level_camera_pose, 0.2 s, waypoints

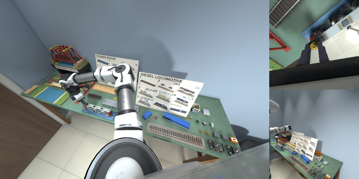R -399 578 401, 0 100 0, 75 0 -66, 21. Base. Camera 676, 0 73 68, 100 0 0
R400645350500600500575500434021 B500500500

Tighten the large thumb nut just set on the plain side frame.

R400645350500600500542500409031
